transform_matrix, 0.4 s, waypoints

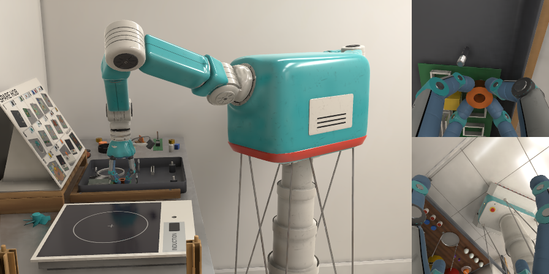R 391 -302 928, -1 1 -100, -93 37 1, 126, tips 0 -73 123, 72 0 123, 0 72 123, -72 0 123. L 236 503 846, 0 0 -100, -94 -35 0, 22, tips 0 16 123, 18 0 123, 0 -19 123, -18 0 122. Base. Camera -975 1045 1296, 80 -56 -24, -58 -82 0
right matrix: -0.366 -0.930 -0.007 0.391 -0.930 0.366 0.006 -0.302 -0.002 0.009 -1.000 0.928; gripper: 0.126; thumb: 0.000 -0.073 0.123; index: 0.072 0.000 0.123; middle: 0.000 0.072 0.123; ring: -0.072 0.000 0.123
left matrix: 0.349 -0.937 -0.002 0.236 -0.937 -0.349 0.002 0.503 -0.003 0.001 -1.000 0.846; gripper: 0.022; thumb: 0.000 0.016 0.123; index: 0.018 0.000 0.123; middle: 0.000 -0.019 0.123; ring: -0.018 0.000 0.122
base: 0.000 0.000 0.000

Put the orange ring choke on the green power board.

right matrix: -0.376 -0.927 -0.015 0.391 -0.927 0.376 0.004 -0.302 0.002 0.015 -1.000 0.928
left matrix: 0.350 -0.937 -0.006 0.236 -0.937 -0.350 -0.002 0.503 0.000 0.006 -1.000 0.840; gripper: 0.007; thumb: 0.000 0.002 0.116; index: -0.001 0.000 0.112; middle: 0.000 0.001 0.112; ring: 0.001 0.000 0.112
